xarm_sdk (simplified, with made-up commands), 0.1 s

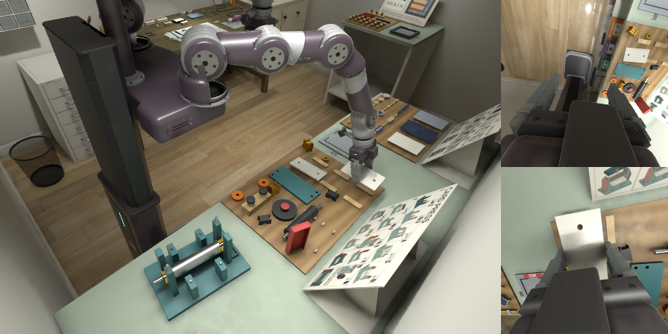R 479 -520 945, 8 -26 -96, -100 -3 -8, 73. L 411 -42 1231, 0 0 -100, 0 -100 0, 94. Base. Camera -363 -768 1679, 53 50 -69, 72 -70 5
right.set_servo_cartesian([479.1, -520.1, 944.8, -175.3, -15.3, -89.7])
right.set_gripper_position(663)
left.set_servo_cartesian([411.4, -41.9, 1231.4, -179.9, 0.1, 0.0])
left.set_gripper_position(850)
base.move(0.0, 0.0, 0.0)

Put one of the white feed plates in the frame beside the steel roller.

right.set_servo_cartesian([479.1, -520.7, 945.0, -175.5, -15.2, -89.7])
right.set_gripper_position(609)
left.set_servo_cartesian([411.8, -42.3, 1231.3, -179.9, 0.1, 0.0])
base.move(0.1, 0.0, 0.0)
